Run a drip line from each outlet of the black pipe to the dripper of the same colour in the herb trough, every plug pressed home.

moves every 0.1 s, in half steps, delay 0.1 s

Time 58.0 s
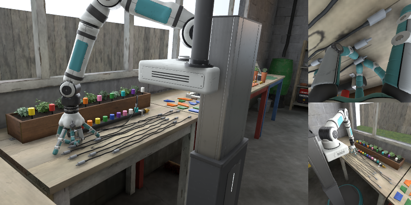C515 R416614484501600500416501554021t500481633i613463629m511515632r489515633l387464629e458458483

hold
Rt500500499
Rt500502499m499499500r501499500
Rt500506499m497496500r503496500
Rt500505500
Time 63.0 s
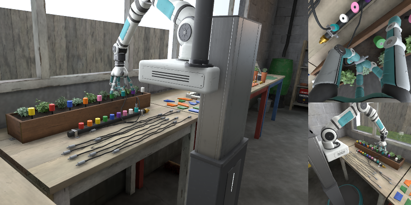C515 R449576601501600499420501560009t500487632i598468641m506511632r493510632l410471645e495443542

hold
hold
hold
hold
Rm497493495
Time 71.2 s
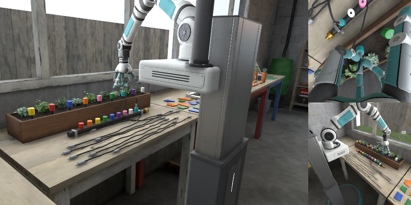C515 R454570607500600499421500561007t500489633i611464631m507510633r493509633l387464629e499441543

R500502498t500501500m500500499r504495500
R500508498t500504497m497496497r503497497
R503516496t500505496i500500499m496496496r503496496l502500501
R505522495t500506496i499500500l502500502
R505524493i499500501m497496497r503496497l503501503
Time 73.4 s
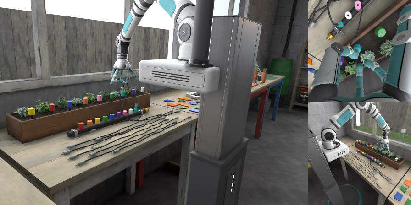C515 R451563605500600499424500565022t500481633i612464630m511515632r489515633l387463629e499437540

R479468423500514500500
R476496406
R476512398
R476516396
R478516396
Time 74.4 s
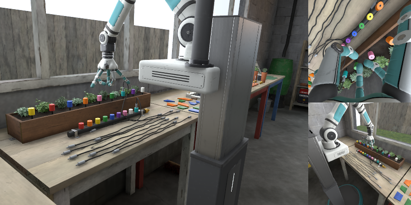C515 R438561556500600500431500573022t500481633i613464629m511515632r489515633l387463629e494422516

R478516398
R478516398
R478514398
R478514398
R477516400
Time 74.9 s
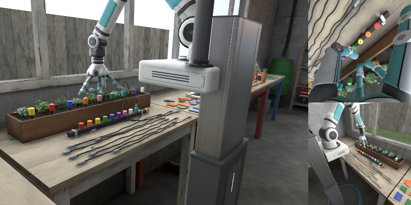C515 R432566529500600500431500573022t500481633i613464629m511515632r489515633l387463629e488421505

R477516400
R478516398
R478516398
R479520401
R479524405
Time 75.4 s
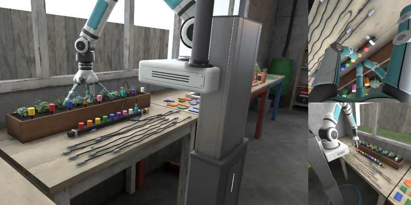C515 R425570501500600500431500573022t500481633i613464629m511515632r489515633l387463629e482424492

R481544413
R485564428
R491578452
R495580471
R499572482
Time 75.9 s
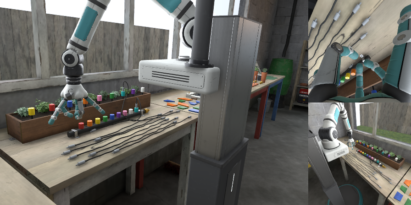C515 R420584480500600500431500573022t500481633i613464629m511515632r489515633l387463629e472434481

R501560486
R502544490
R501530492
R501514496
hold
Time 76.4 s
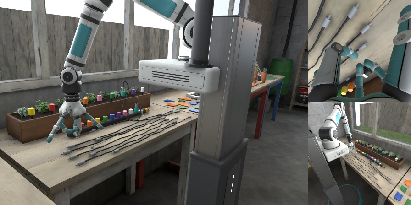C515 R419600477500600500431500572022t500481633i613464629m511515632r489515633l387463629e464445479

hold
hold
hold
R500512498500496500500
R497528495500492500500
R497538493500490500500
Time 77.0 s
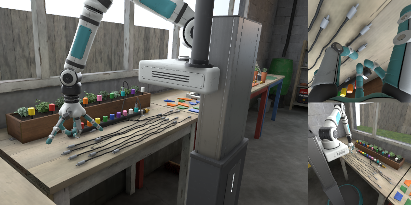C515 R419601476500600500430500572022t500481633i613464629m511515632r489515633l387463629e463446479

R496540491500490500500
R499538494500490500500
R501530496500492500500
R502522498
R500514500
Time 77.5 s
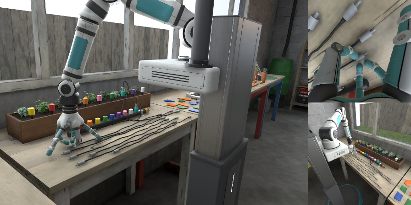C515 R418612475501600500424501566022t500481633i613464629m511515632r489515633l387463629e459456477

R502508500
hold
hold
hold
Rt500501500
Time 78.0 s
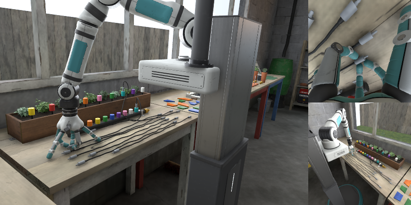C515 R417614475501600500424501565022t500481633i613464629m511515632r489515633l387463629e458458477

hold
Rt500504500m498498500r502497500
Rt500505500m497496500r503496500
Rt500505500r503496500
Rt500505500m497496500r503496500
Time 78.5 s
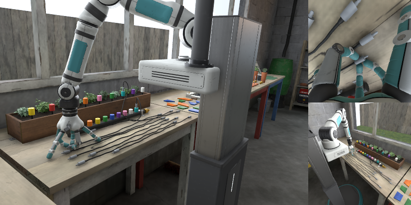C515 R417614475501600500424501565017t500484633i613464629m510514632r490513633l387463629e458458477

Rt500500499m499498500r500500499
Rt500504497i499500501m498497498r502497497l502500501
Rt500508494i495502505m496494495r504494495l505502505
Rt500511493i494502505m495492494r506492494l506502505
Ri494502505m495493494
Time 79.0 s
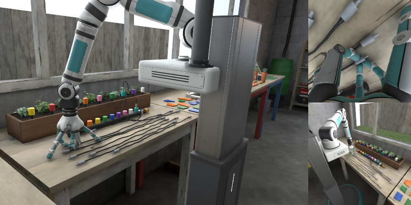C515 R417614475501600500424501565012t500487632i612464630m508512633r492511632l388463629e458458477

Ri494502505l506502505
Ri494502505l506502505
Ri494502505l506502505
R502490500
R502476502i494502505l506502505
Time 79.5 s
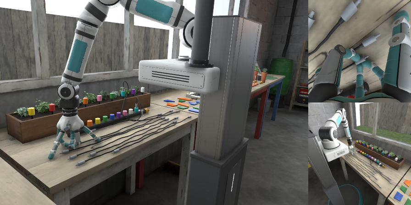C515 R417614475501600500424501565010t500488632i606466636m507511632r493511632l390464631e458457477

R503458507l506502505
R506440511l506502504
R507424518500498502500l506502504
R506410523l506502504
R500406535500498500500l507502504
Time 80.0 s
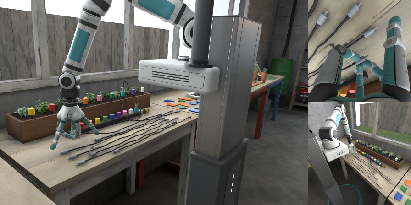C515 R418601477500600500424500565010t500488632i598468641m507511632r493511632l399467638e463447479

R489412549500498498500
R476426563500498498500l507502504
R464442573500498500500l507502503
R457456580500498500500
R452468583502498500500
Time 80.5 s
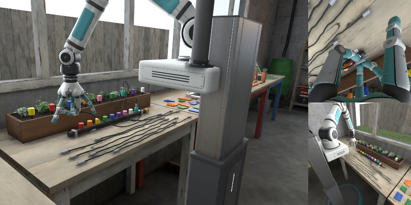C515 R413581491500600499423500563010t500488632i598468641m507511632r493511632l408470644e472434487

R448474584502498500500
R448476584500496500500
R451478580
R456484575
R462492566502498500500
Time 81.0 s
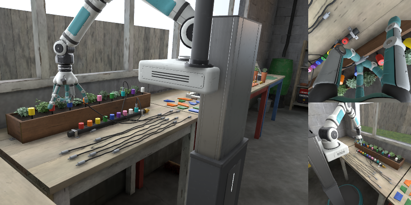C515 R399574513500600499421501561010t500488632i598468641m507511632r493511632l411471645e470439498

R470504553
R481516535
R491522517
R499518506
R502508500
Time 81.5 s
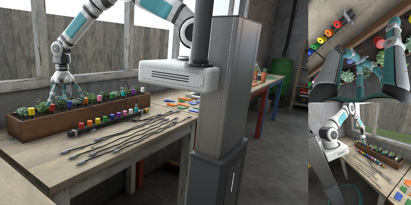C515 R391576525501600499421501561010t500488632i598468641m507512632r493511632l411471645e466447504

hold
hold
hold
R502506498
R502514498t500507494m497494495r504493495
R504516501t500507495m497494496r504494496
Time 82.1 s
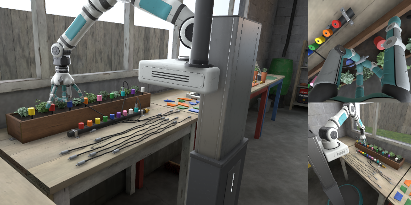C515 R391578525500600500421500561010t500488632i598468641m507512632r493511632l411471645e465448504

R506516501r503494496
R508518503
R507516505t500506496
R507510505500500502500m498494496r502494497
R507506505
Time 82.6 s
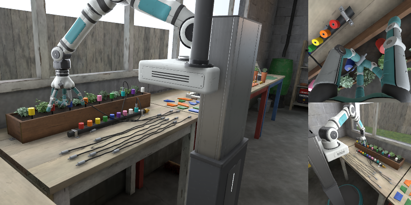C515 R391582525500600500421500561010t500488632i598468641m507512633r494511632l411471645e464451504

R504496503
R502484500500500498500
R501472496509496496500
R501466494518490491500
R501460492525488486500
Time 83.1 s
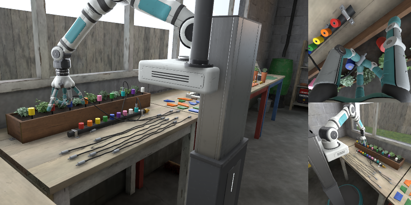C515 R391580526501600502420499560010t500488632i598468641m507512633r494511633l411471645e465450503

R503458494529488485500
R506460501529486485500
R511464508529486485500
R513474517529486485500
R516486521529486485500
